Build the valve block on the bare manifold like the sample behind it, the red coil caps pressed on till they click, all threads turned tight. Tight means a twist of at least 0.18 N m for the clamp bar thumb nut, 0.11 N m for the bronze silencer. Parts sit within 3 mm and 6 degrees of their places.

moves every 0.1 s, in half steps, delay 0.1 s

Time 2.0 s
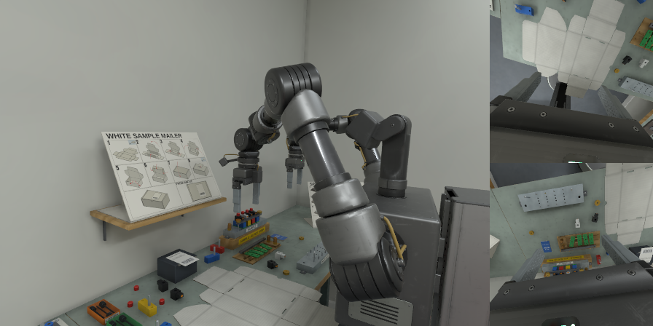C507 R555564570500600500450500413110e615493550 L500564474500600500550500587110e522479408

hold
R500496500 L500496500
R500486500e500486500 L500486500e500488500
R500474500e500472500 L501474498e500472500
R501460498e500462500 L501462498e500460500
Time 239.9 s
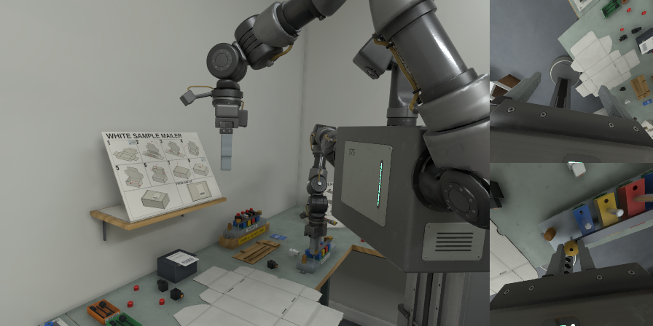C507 R577634549500600500583500555024e587507576 L487522407500600500492500600110e542436365

R500498500500608500500e509498500
R500498500500608500500
R500498500500608500500
R500498500500606500500
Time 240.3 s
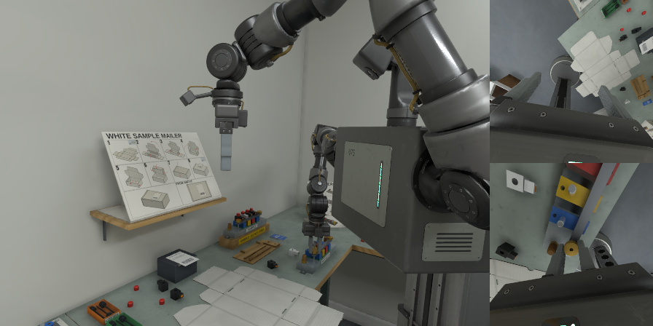C507 R577634549500600500598500481024e587507576 L487522407500600500492500600110e542437365

R500498500500608500500
R500498500500608500500e509500500
R500498500500608500500
R500498500500604500500
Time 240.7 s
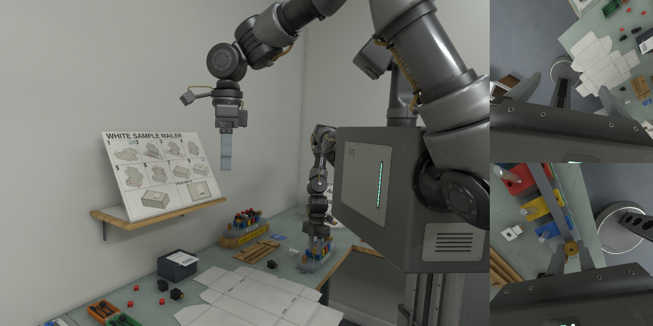C507 R577634549500600500558500418024e588507576 L487522407500600500492500600110e542436365

R500498500500588500500
R500498500500568500500
R500498500499538502500
R500498500499516502500
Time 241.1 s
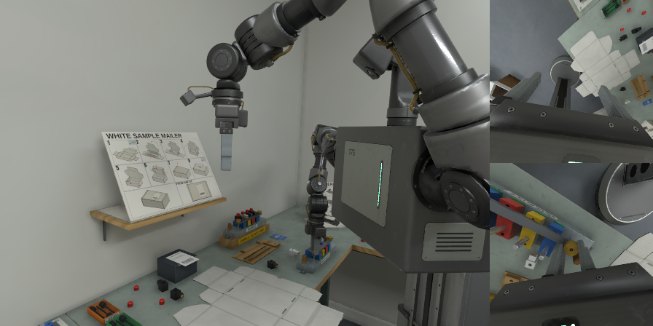C507 R577634549500600500505500400024e588507576 L487522407500600500492500600110e542436365

hold
hold
R500498500498534499500
R500498500498566499500e512500498
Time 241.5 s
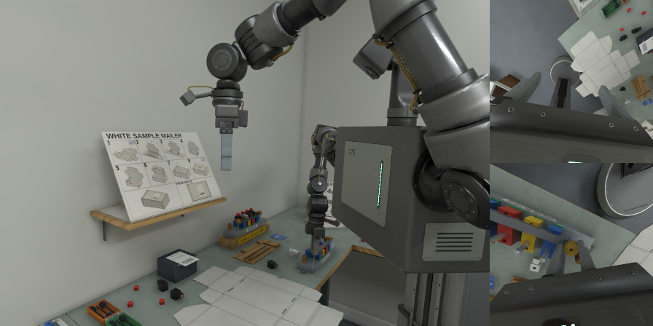C507 R577634549500600500500500400024e588507576 L487522407500600500492500600110e542436365

R500498500500580500500
R500498500500578500500
R500498500500574500500
R500498500500562500500
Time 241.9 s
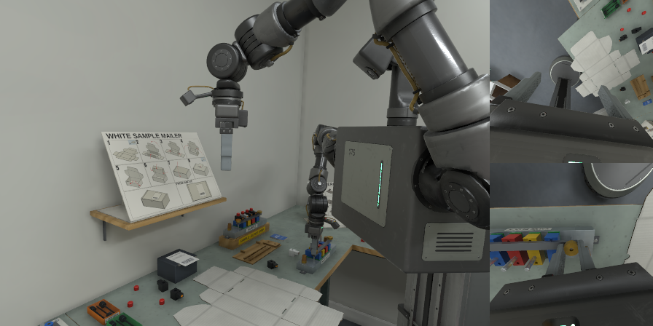C507 R577634549500600500449500414024e589507576 L487522407500600500492500600110e542436365

R500498500500538500500
R500498500500516500500
hold
hold
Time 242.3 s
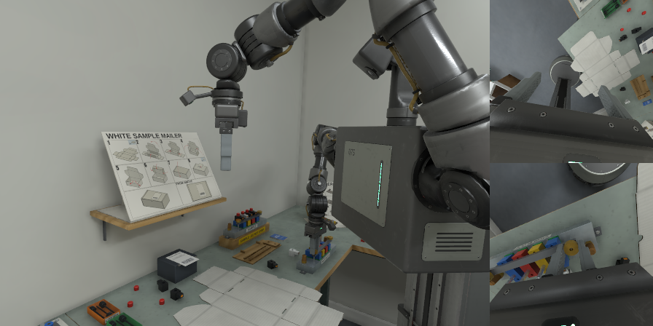C507 R577634549500600500431500427025e589507576 L487522407500600500492500600110e542436365

R500498500500502500510
R500498500500502500508
hold
hold
R501494498
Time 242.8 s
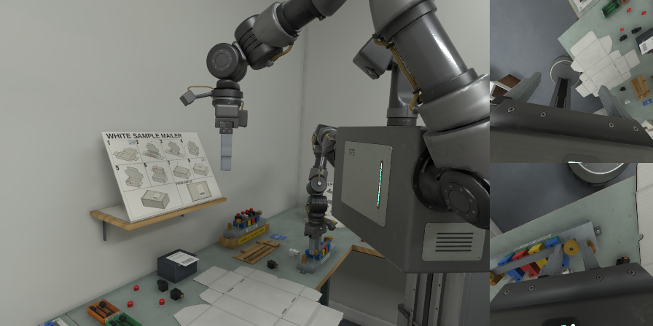C507 R577633549500600500431500428033e589507576 L487522407500600500492500600110e542436365

R501478498
R499460502
R493452512500498500500
R483454530500494500508
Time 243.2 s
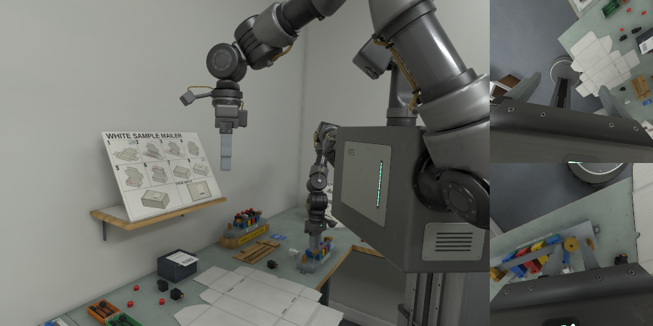C507 R576628549500600500431500428033e593500574 L487522407500600500492500600110e542436365

R466468559500488500500
R450488585500482500500e503490497
R441506601500480500500
R439522600500480500500
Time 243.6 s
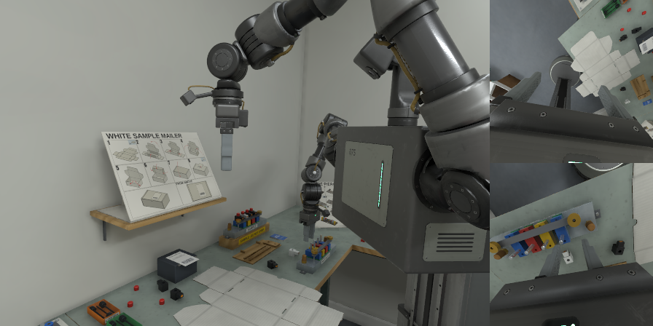C507 R569623563500600500438500421041e594497573 L487522407500600500492500600110e542436365

R450546585502484501500
R463568560502488501500
R479566532502492501500
R490552513
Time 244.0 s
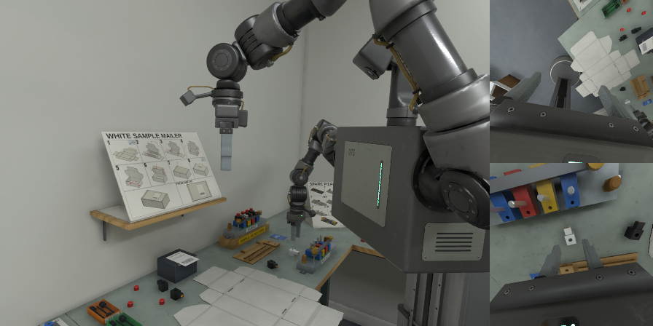C507 R559633579500600500447499415041e584507576 L487522407500600500492500600110e542436365

R498534504
R502522501
R502510501
R501504498
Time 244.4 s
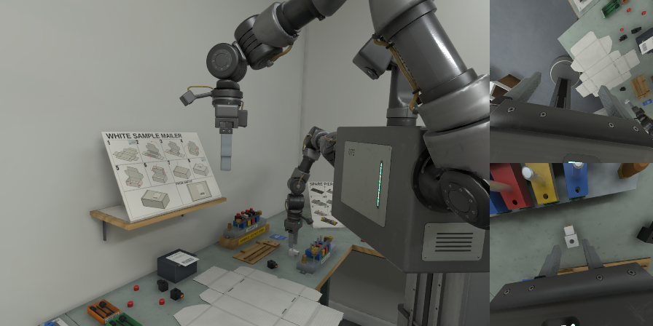C507 R559640580500600500448500415041e580511577 L487522407500600500492500600110e542436365

hold
hold
R501518498500498500500
R499534497498496499500
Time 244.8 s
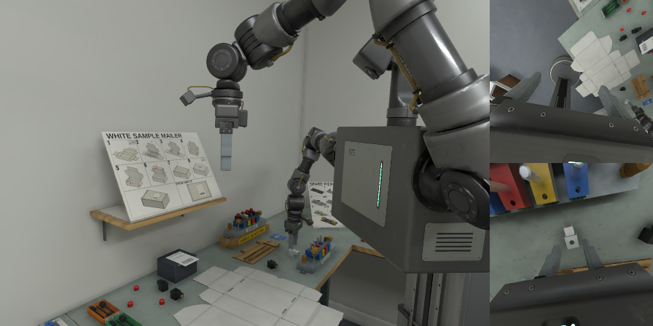C507 R559642580500600500448500415041e579512577 L487522407500600500492500600110e542436365

R499542497
R500538500
R500524500
hold
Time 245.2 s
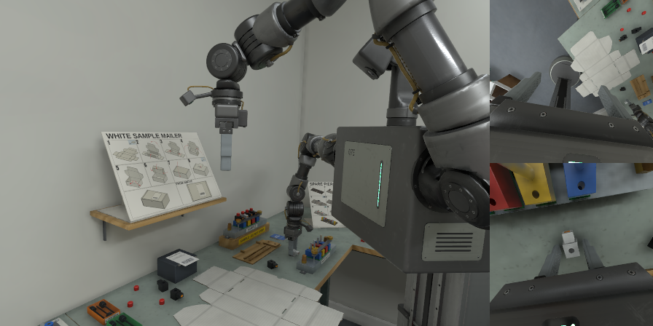C507 R558649580500600499449499414041e574518577 L487522407500600500492500600110e542436365

hold
R501498498502500501477
hold
hold
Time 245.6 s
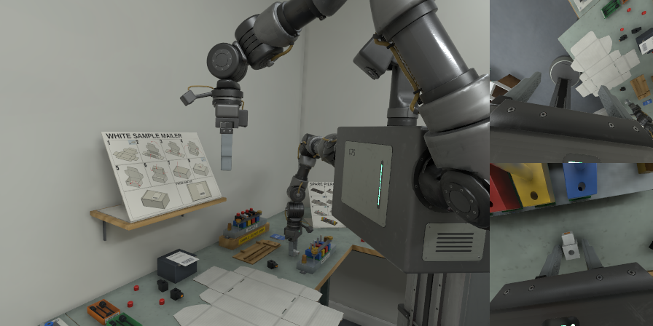C507 R559649580500600500449500414025e574518577 L487522407500600500492500600110e542436365

hold
R500496500
R500482500
R500460500
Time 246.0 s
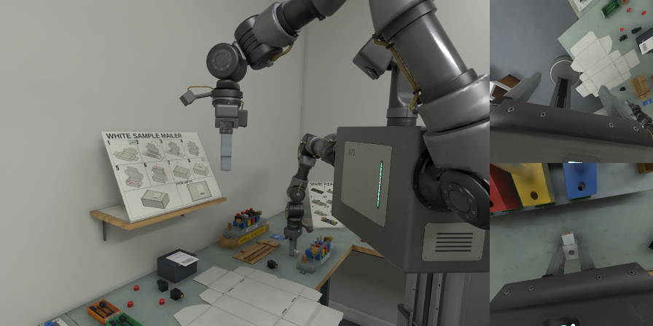C507 R559648580500600500449500414024e575517577 L487522407500600500492500600110e542436365

R503434497
R509412495498502499500
R521402492e571426487
R535404485500504500500e573428482
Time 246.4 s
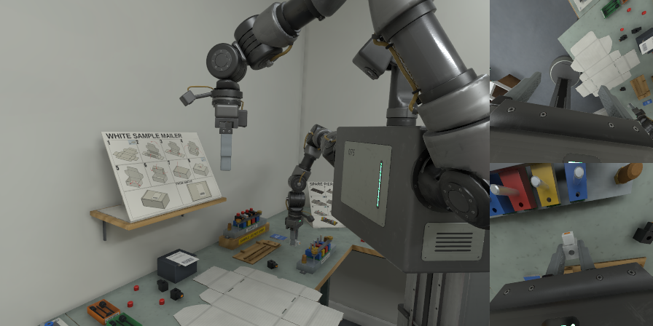C507 R561631579500600500449500414024e586504576 L487522407500600500492500600110e542437365

R556428476500506500500e566436478
R573454468500506500500e555448478
R578480466500508500500e543466482
R573496468500508500500e537480485
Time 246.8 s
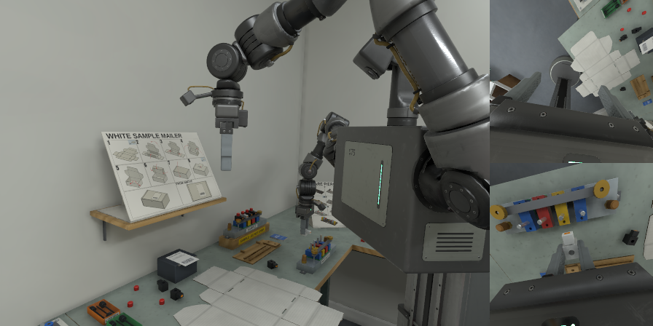C507 R574620573500600500445500417024e599493571 L487522407500600500492500600110e542436365

R551510478
R527518488498502499500
R511512496
R504504500
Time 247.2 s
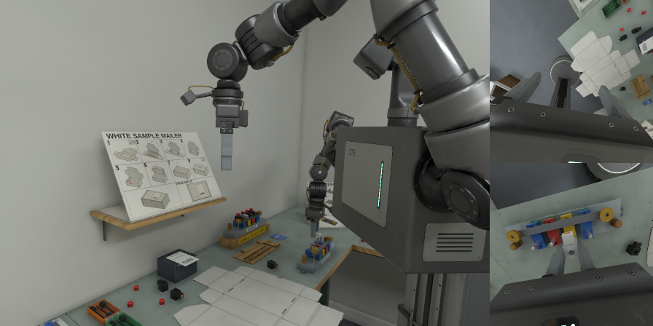C507 R582623570500600499443500418024e601493571 L487522407500600500492500600110e542436365

R500500500
hold
hold
hold
